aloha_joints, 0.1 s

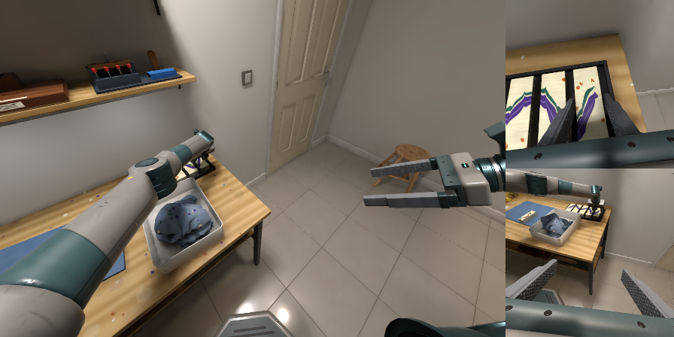R joints -2 57 44 140 -71 91 0, 394 -346 348, 47 63 -62, 74 -66 -12, 128. L joints 73 4 -85 24 -134 60 69, 918 234 32, 45 33 -83, 58 -81 -1, 56. Torso joints 745. Base. Camera 138 -10 675, 73 -7 -68, -10 -100 0
[1.271, 0.064, -1.479, 0.417, -2.336, 1.047, 1.207, 0.44, -0.027, 0.991, 0.775, 2.435, -1.248, 1.584, -0.005, 1.00, 0.745, 0.000, 0.000, 0.000]

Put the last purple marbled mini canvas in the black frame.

[1.274, 0.073, -1.480, 0.436, -2.338, 1.056, 1.213, 0.44, -0.027, 0.991, 0.775, 2.436, -1.248, 1.584, -0.005, 1.00, 0.745, 0.000, 0.000, 0.000]
